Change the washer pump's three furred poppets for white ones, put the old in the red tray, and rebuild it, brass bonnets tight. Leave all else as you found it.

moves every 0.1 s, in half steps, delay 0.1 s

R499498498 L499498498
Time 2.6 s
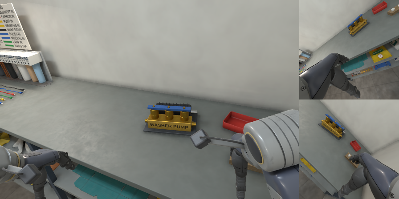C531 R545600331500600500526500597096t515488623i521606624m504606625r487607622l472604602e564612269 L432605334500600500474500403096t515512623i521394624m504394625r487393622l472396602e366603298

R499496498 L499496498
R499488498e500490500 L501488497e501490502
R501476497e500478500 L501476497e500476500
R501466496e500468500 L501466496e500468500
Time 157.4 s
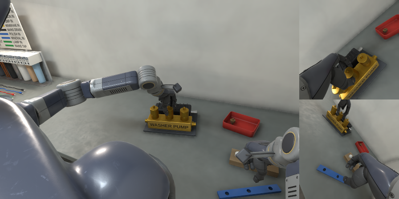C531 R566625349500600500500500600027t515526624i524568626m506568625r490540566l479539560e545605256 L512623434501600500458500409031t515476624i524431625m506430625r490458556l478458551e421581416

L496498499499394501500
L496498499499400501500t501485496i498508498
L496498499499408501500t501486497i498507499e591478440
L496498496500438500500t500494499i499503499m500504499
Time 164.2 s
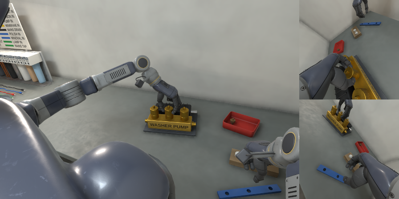C531 R566625348500600500500500600027t515526624i524568626m506568625r490540567l479539560e545605256 L512622434499600500403499524031t515477624i524432625m506431625r491460560l479460554e415583417

L497496500499414499500t501487497r499499498l500499498e479492505
L496496499499416499500i499507498
L497498497500416500500l500499499
L497498497499410501500t502487497r500499499l500499499
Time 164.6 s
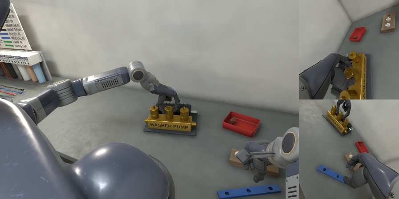C531 R566625349500600500500500600027t515526624i524568626m506568625r490540567l479539560e545605256 L512622434500600500408500460031t515476624i524431625m506430625r490459557l479460552e409581418

L496498499499406501500e559478493
L496498499499400501500t502485496i498508498m500509497r500499499l500499499
L496498499499394501500i498509498r500498499e590484476
L496498499500392500500t502484496
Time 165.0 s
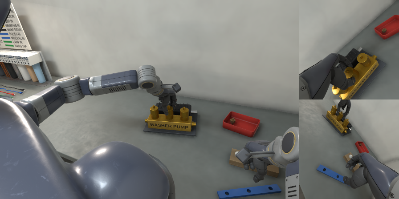C531 R566625349500600500500500600027t515526624i524568626m506568625r490540567l479539560e545605256 L512622434500600500456500410031t516476624i524431625m506430625r490459556l478458551e421577417

L496498499500392503500m499510497
L494498497499400501500m499509497e602492446
L496498496500408500500
L496498496500434500500t500493499i500504499m500504499
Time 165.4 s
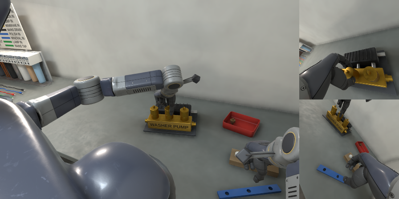C531 R566625349500600500500500600027t515526624i524568626m506568625r490540567l479539560e545605256 L512622434500600500534500406031t516476624i524431625m506431625r490457556l478458551e442576407

L496498496499470501500t499500500i501500500m501500500
L496498496499516501500t500502500i500499500m501498500
L496498496500560500500t500503500i499497500m500497500e446506542
L496500499499586499500t500504500i499497500m500497500
